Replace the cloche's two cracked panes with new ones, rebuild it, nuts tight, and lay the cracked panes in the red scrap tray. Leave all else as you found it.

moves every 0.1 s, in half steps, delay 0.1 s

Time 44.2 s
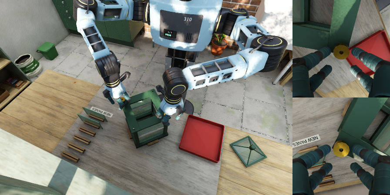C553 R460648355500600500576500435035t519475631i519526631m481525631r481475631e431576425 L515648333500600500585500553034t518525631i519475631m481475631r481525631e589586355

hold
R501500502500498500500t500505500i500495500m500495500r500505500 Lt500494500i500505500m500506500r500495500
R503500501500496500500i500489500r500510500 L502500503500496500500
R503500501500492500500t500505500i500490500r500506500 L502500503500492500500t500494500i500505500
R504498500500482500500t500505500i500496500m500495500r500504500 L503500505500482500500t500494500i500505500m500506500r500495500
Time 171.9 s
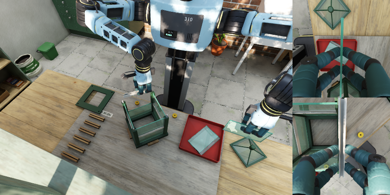C553 R486646368490599496463500593004t519491631i519511631m481511631r481490631e435579420 L584638314500600500460500408000t519506631i519494631m481494630r481506630e635581372

hold
hold
R499500503
hold
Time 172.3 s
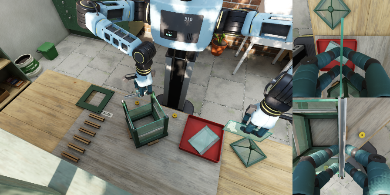C553 R486647368491599496463500593004t519491631i519511631m481511631r481490631e434579420 L584638314500600500460500408000t519506631i519494631m481494630r481506630e635581372

R499500503
R499504503498498501500
R501508502499496503500
R501512502
R501514502
R499514503498498501500
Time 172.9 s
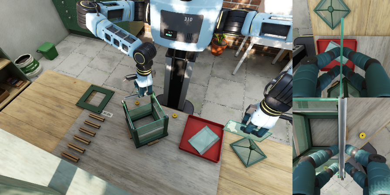C553 R486649367490599496462500592004t519491631i519511631m481511631r481490631e435580419 L584638314500600500460500408000t519506631i519494631m481494630r481506630e635581372

R500514504
R501512506
R503508505
R503506505501500497500t500515493i500474486m500476487r500522488
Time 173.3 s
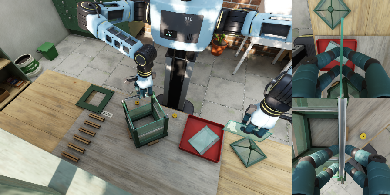C553 R487651368489599495461500592004t519491631i519511631m481511631r481490631e435580419 L584638314500600500460500408000t519506631i519494631m481494630r481506630e635581372

R502504503
R499504503501500495500
R499502503502500492500
R499502503502500492500
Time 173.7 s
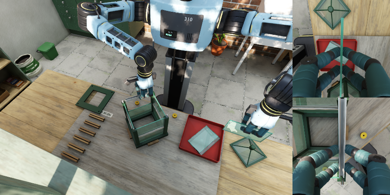C553 R487652368491600496461500592004t519491631i519511631m481511631r481490631e435581419 L584638314500600500460500408000t519506631i519494631m481494630r481506630e635581372

R499502503504500491500
R499502503504500491500
R497502502502500492500
R497504502502500492500
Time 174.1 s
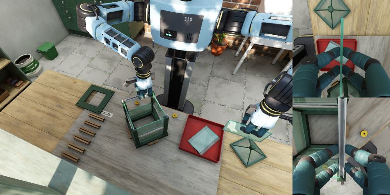C553 R487652368496600498461500592004t519491631i519511631m481511631r481490631e433583419 L584638314500600500460500408000t519506631i519494631m481494630r481506630e635581372

R497506502
R497508502
R497510502
hold
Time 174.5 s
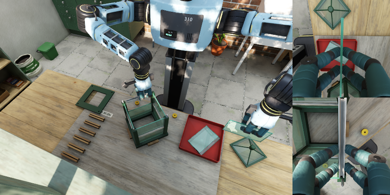C553 R487653367499600499461500592004t519491631i519511631m481511631r481490631e433584420 L584638314500600500460500408000t519506631i519494631m481494630r481506630e635581372

R498506504
hold
hold
hold
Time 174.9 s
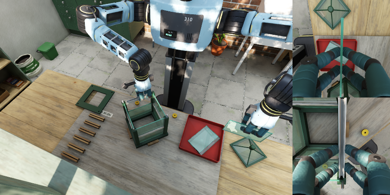C553 R486654367499600499461500592004t519491631i519511631m481511631r481490631e433584420 L584638314500600500460500408000t519506631i519494631m481494630r481506630e635581372

R499512503
R499528503
R499550503
R499568503
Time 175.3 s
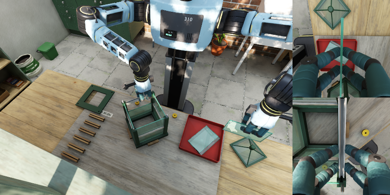C553 R486658367499600499461500592004t519491631i519511631m481511631r481490631e433586419 L584638314500600500460500408000t519506631i519494631m481494630r481506630e635581372

R499574503
R499572503
R499558503
R500546504
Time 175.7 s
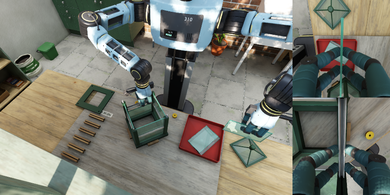C553 R486669367499600499461500592004t519491631i519511631m481511631r481490631e433591418 L584638314500600500460500408000t519506631i519494631m481494630r481506630e635581372

R500534504
R499526503
R498518504
hold
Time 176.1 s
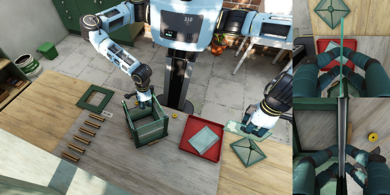C553 R487674367499600499461500592004t519491631i519511631m481511631r481490631e434593417 L584638314500600500460500408000t519506631i519494631m481494630r481506630e635581372

hold
hold
R499498503
hold
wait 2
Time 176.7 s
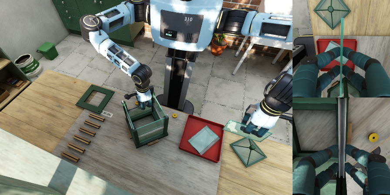C553 R487674367499600499461501592004t519491631i519511631m481511631r481490631e434593417 L584638314500600500460500408000t519506631i519494631m481494630r481506630e635581371

Rt500512494i500478488m500479489r500519490 L484492512500496500500
R499500503t500505498i500490496m500491496r500508496 L465488523500492500500
Rt500499500i500501500m500501500r500499500 L433480537500486500500
Rt500497500i500503500m500503500r500497500 L407474550500480500500
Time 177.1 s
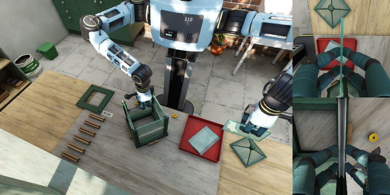C553 R487674367499600499461500592005t519490631i519512631m481511631r481489631e434593417 L582638315500600500462500407000t519506631i519494631m481494630r481506630e634580371

R498484504t500496500i500505500m500505500r500496500 L381468563500474500500
R498464504t500485500i500514500m500514500r500486500 L364464573500470500500e431456473
R499432503t500477500i500521499m500522500r500477500 L352460580500468500500e417450472
R499406503t500481500i500518499m500518500r500481500 L348460585500466500500e404446475
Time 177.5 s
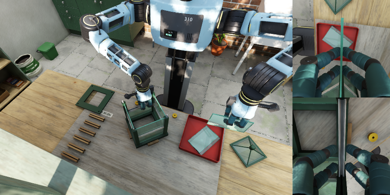C553 R486671367499600499461501592023t519481631i519520632m481519631r481482631e433591418 L564633323500600500475500403000t519506631i519494631m481494630r481506630e625574367

R499386503 L346458586501466502500e395448478
R499378503i500504500 L346460586501466502500e384450484
R498374504 L344460587501466502500
R490378506502498499500 L343462585500466500500
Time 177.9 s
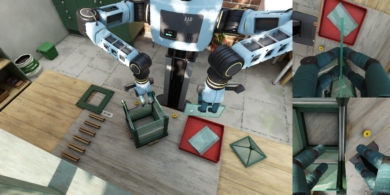C553 R486655367499600498461501592052t519466631i519534631m481534631r481466631e432584420 L541627335501600500492500400000t519506631i519494631m481494630r481506630e609566364

R464402519502492499500 L342468586500466500500
R436436533502484499500 L342472586500466500500
R403488548503478501500 L340480587501466497500
R380530556503472501500 L340486587501466497500
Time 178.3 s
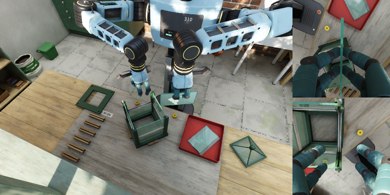C553 R481640370499600499457501590052t519466631i519534631m481534631r481466631e427580428 L517622347502600500510499401000t519506631i519494631m481494630r481506630e587561364

R367562562503470501500 L342492586501466495500
R362578565503468501500e445544609 L349500582501466495500
R363584567504466502500 L370514571501470495500
R364584568504466502500 L397528558501476497500
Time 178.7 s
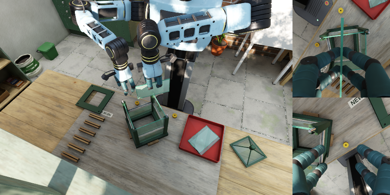C553 R460649378500600500444500583052t519466631i519534631m481534631r481466631e418587444 L493621359506600501528500404000t519506631i519494631m481494630r481506630e563563371

R364584568502466503500 L429546542500484500500
R364584568502466503500 L455556526500490500500
R363582567502466503500 L476558514
R360582566502468503500 L488552507
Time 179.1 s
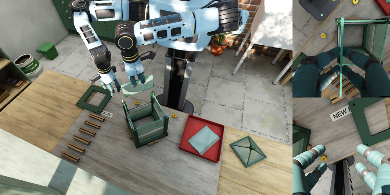C553 R439662387499600501430499571052t519466631i519534631m481534631r481466631e414594460 L481628365507600502536499407000t519506631i519494631m481494630r481506630e553569375

R360584566502468503500 L496536505
R359584569502468503500
R361582568502466503500
R363580567500466504500
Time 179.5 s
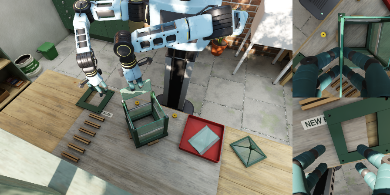C553 R417675397498600501419498558052t519466631i519534631m481534631r481466631e414599470 L479634365507600502537500407000t519506631i519494631m481494630r481506630e552571374

R373574561500470504500
R388566554500474504500
R413550542500480504500
R437536530500484504500
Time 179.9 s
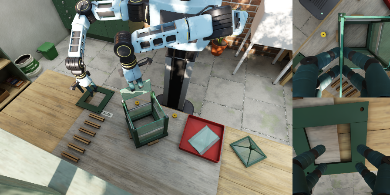C553 R398686405497600502411497545052t519466631i519534631m481534631r481466631e414601473 L479634365507600502537499407000t519506631i519494631m481494630r481506630e552571374

R463520517
hold
hold
hold
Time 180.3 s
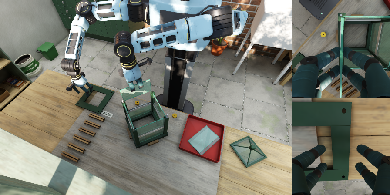C553 R391690408496600502408495540052t519466631i519534631m481534631r481466631e414601473 L479634365507600502537499407000t519506631i519494631m481494630r481506630e552571374

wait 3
R504498500 L505498501
R506496499 L509500499
hold
L507498500
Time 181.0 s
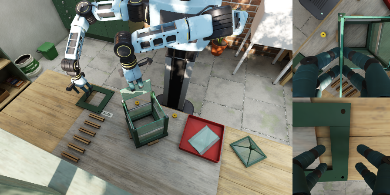C553 R391690408495600502408495540052t519466631i519534631m481534631r481466631e414601473 L480634365507600502536499407000t519506631i519494631m481494630r481506630e552570374

L505498501
hold
hold
L504500502500498500500
L504504502
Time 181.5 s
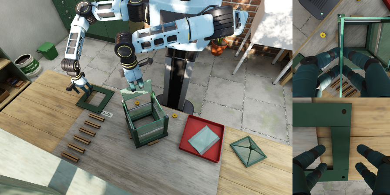C553 R391690408495600502408495540052t519466631i519534631m481534631r481466631e414601473 L480634365507600502537499407000t519506631i519494631m481494630r481506630e552570374

L504508502502496499500
L504512502
L504514502
L504514502
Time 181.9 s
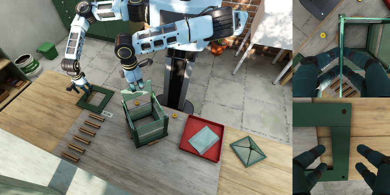C553 R391690408495600502408495540052t519466631i519534631m481534631r481466631e414601473 L480636365507600503538500408000t519506631i519494631m481494630r481506630e552571374

L503514501
L501512502
L500510500498500501500
L503506501498500504500
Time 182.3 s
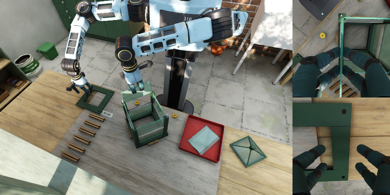C553 R391690408495600502408495540052t519466631i519534631m481534631r481466631e414601473 L480638365507600503538500408000t519506631i519494631m481494630r481506630e551572374

L505504501497500506500
L509504504498500508500
L509504504498500508500
L509506504498500508500
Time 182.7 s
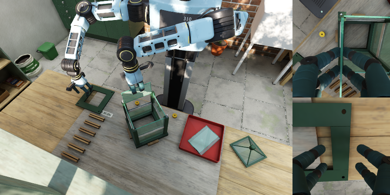C553 R391690408495600502408495540052t519466631i519534631m481534631r481466631e414601473 L480639365504600502538500408000t519506631i519494631m481494630r481506630e554571372

L506506503e509490499
L506510503e505494501
Re499494491 L506510503499500503500e501498502
hold
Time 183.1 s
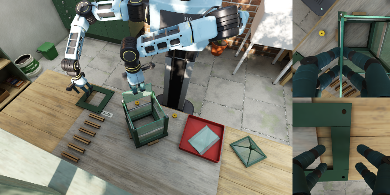C553 R391690408495600502408495540052t519466631i519534631m481534631r481466631e414601473 L481641366502600501538500408000t519506631i519494631m481494630r481506630e555570372

L504504502
hold
hold
hold
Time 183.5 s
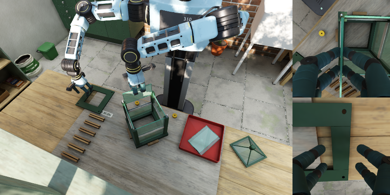C553 R391690408495600502408495540052t519466631i519534631m481534631r481466631e414600473 L481641366501600501538500408000t519506631i519494631m481494630r481506630e555570372

L504502502
L504516502
L504534502
L503558501
L503574501
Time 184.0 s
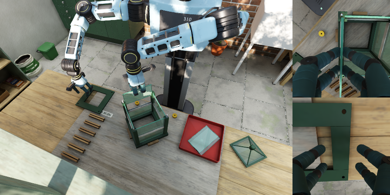C553 R391690408495600502408495540052t519466631i519534631m481534631r481466631e414600473 L481644366501600501538500408000t519506631i519494631m481494630r481506630e555572371

L504572502
L504562502
L504546502
L504534502
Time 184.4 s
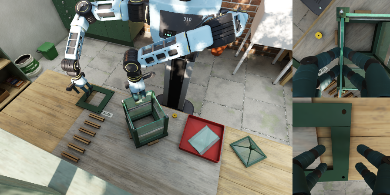C553 R391690408495600502408495540052t519466631i519534631m481534631r481466631e414600473 L481655366501600501538500408000t519507631i519494631m481494630r481506630e553576370

L504522502
hold
hold
hold
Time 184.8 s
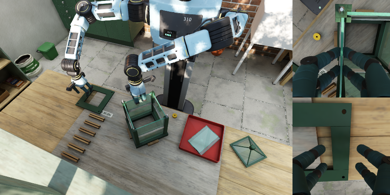C553 R391690408495600502408495540052t519466631i519534631m481534631r481466631e414600473 L481659366501600501538500408000t519507631i519494631m481494630r481506630e553578370

R504512502 Lt499483491i501529480m501527482r501473481
R504524502 Lt500494498i500511495m500510496r500490495
R502534503 Lt500501500i500499500m500499500r500501500
R502538503 L503498501t500503500i500497500m500497500r500503500
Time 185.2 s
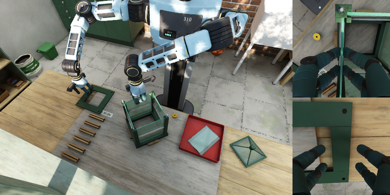C553 R391693408495600502408495540052t519466631i519534631m481534631r481466631e414601471 L481659366501600501538500408000t518508632i519493631m481493631r481507631e553578370

R503536501 L503484501t500505500i500495500m500495500r500505500
R503532501 L503464501t500512499i500487499m500487500r500512500
L503436501t500511499i500489500r500512500
R504510502500500500500 L505412501t500507499i500492500m500493500r500507500
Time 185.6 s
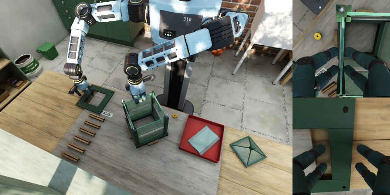C553 R391698408496600502408495540052t519466631i519534631m481534631r481466631e414602469 L481655366501600501538500408018t518518631i519484631m481483631r481517631e553576371

L513398499500504500500
L527394495500508500500t500499500
L559414486500518500500
L591440477500528500500
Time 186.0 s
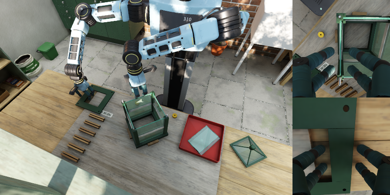C553 R391699408496600502408495540052t519466631i519534631m481534631r481466631e414602468 L484640365501600500535500406023t518519631i519481631m481481631r481519631e559569371

L622472468500538500500
L644498462500544500500
L657516459500548500500
L663524458500550500500
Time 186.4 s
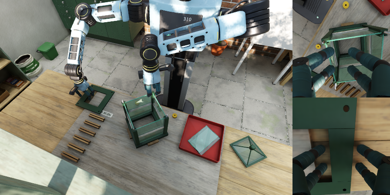C553 R392699408496600502408495540052t519466631i519534631m481534631r481466631e414602468 L503637360500600500515500401022t518519631i519481631m481481631r481519631e578564365

L663526458500552500500e649508477
L663528458502552499500
L662528460502552499500
L660528460501550497500
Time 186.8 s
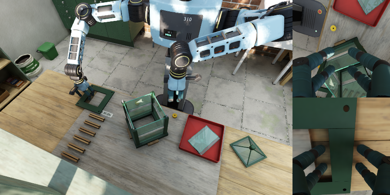C553 R391699408496600502408495540052t519466631i519534631m481534631r481466631e414602468 L527641353499600500488500401022t518519631i519481631m481481631r481519631e601566362

L646526465501546497500
L628524469499540498500
L600518476500532500500
L573514483500524500500
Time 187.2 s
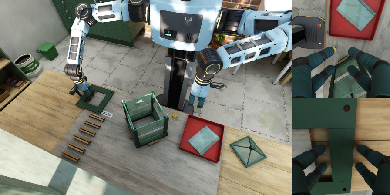C553 R392699408496600502408495540052t519466631i519534631m481534631r481466631e414602468 L547644349499600500467500406022t518519631i519481631m481481631r481519631e621572365

L545508490
hold
hold
hold
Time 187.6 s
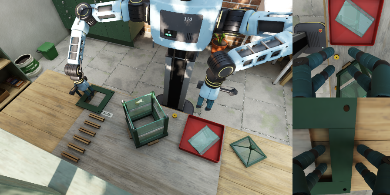C553 R392699408496600502408495540052t519466631i519534631m481534631r481466631e414602468 L552645347499600500461500408022t518519631i519481631m481481631r481519631e625574367

hold
Rt500506500i500494500m500494500r500506500 L504500502
Rt500512500i500488500m500488500r500512500
Rt500512500i500488500m500488500r500512500
Rt500502500i500496500m500497500r500503500
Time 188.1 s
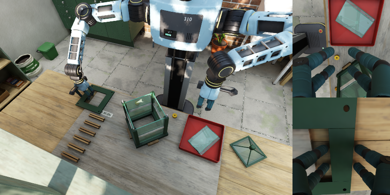C553 R391699408496600502408495540035t519475631i519526631m481526631r481474631e414602468 L553645347499600500461500408022t518519631i519481631m481481631r481519631e625574367

Rt500507497i500486496m500487496r500512496
Rt500516494i500475490m500475491r500524491
Rt500521492i500468486m500468486r500531487
hold
Rm500470487
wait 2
R500494500498500497500
R500488500496500493500
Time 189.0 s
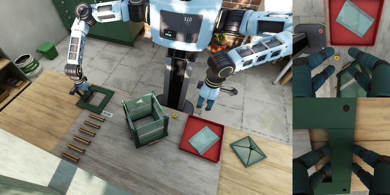C553 R391699408496600502408495540032t519477630i519524631m481524631r481476630e414602468 L552645347499600500461500408022t518519631i519481631m481481631r481519631e625574367

R500476500496500493500
R501462502496500493500
R501454502
R504454502
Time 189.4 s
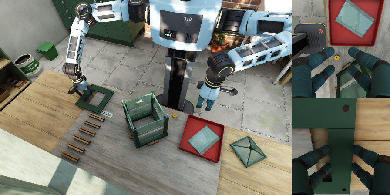C553 R391696408499600500408499540032t519476630i519524630m481524630r481476631e414601471 L552645347499600500461500408022t518519631i519481631m481481631r481519631e626574367

R504462502
hold
hold
L503500501
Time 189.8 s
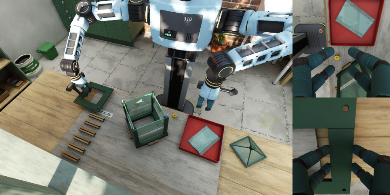C553 R391691408499600500408499539032t519476630i519524630m481524630r481476631e414601473 L552645347499600500461500408022t518519631i519481631m481481631r481519631e626574367

hold
R503494501
R504492500
R511478496499502498500
R523460491499506498500
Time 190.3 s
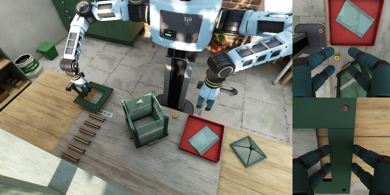C553 R391691408499600500408499540032t519476630i519524630m481524630r481476631e414601473 L552645347499600500461500408022t518519631i519481631m481481631r481519631e625574367

R537430483498510497500
R553404476498512497500
R565378469499516498500
R576360464499518498500 L504500502500500500500
